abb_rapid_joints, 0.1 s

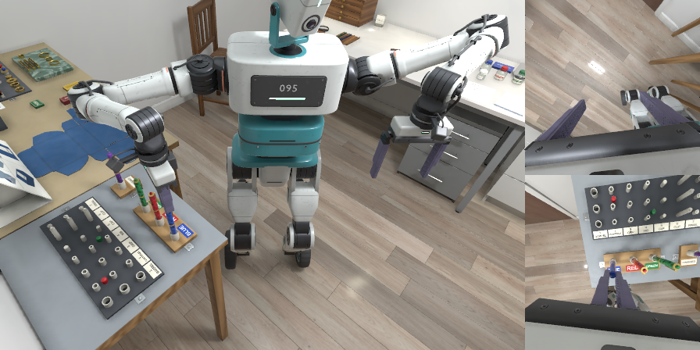R joints 74 72 -61 121 -87 104 -71, 370 -324 167, 1 1 -100, -87 -50 -1, 15. L joints -17 119 34 126 121 -84 48, 327 295 242, 0 0 -100, 0 -100 0, 128. Torso joints 346. Base. Camera 919 -120 831, -70 6 -71, 4 100 4
T_ROB_R: MoveAbsJ [74.5,72.0,-61.3,121.4,-86.9,103.8,-71.4], vmax, fine, tool0;
T_ROB_R: g_MoveTo 14.6;
T_ROB_L: MoveAbsJ [-17.1,119.5,33.9,126.4,120.7,-84.1,48.0], vmax, fine, tool0;
T_ROB_L: g_MoveTo 128.0;
Set_torso [346.4];
Set_base [0.0,0.0,0.0];

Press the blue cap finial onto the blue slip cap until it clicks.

T_ROB_R: MoveAbsJ [74.4,72.0,-61.4,121.3,-86.9,103.8,-71.6], vmax, fine, tool0;
T_ROB_R: g_MoveTo 24.6;
T_ROB_L: MoveAbsJ [-17.2,119.5,33.9,126.4,120.7,-84.0,48.0], vmax, fine, tool0;
Set_base [-0.2,-0.1,0.0];
